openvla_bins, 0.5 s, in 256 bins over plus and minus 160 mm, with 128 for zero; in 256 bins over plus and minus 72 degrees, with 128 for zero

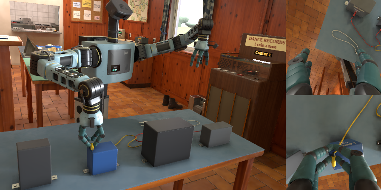R -199 176 938, -9 91 41, 96 -3 28, 0, tips 19 -6 130, 19 7 130, -19 12 131, -19 -11 131. L 328 -182 1419, -9 95 29, -61 18 -77, 112, tips 19 66 131, 19 -66 131, -19 -66 131, -19 66 131. Base. Camera 571, 9 -95 -29

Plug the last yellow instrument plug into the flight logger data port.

123 120 109 135 116 109 0 128 128 128 128 128 128 128 128 128 128 128 128 128 128 128 128 128 128 255 128 128 128 128 128 128 128 128 128 128 128 128 128 128 128
